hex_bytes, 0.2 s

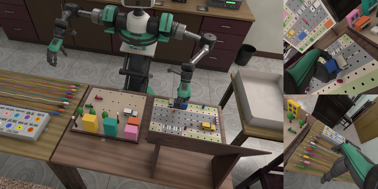R -491 767 994, 0 100 -1, -37 -1 -93, 96, tips 15 -12 123, 21 106 124, 4 106 125, -13 107 122, -28 104 102. L 273 867 752, 0 100 0, 17 0 98, 38, tips 15 -20 124, 24 -73 125, 6 -73 125, -10 -43 56, -22 -42 50. Base. Camera 1790, 4 73 68, 100 -5 0

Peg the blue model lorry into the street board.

8008008008008008000008008008008008008008008008008008008008008008005BF7F9822800800800C26800800800800800800800800800800800800800800800800800800
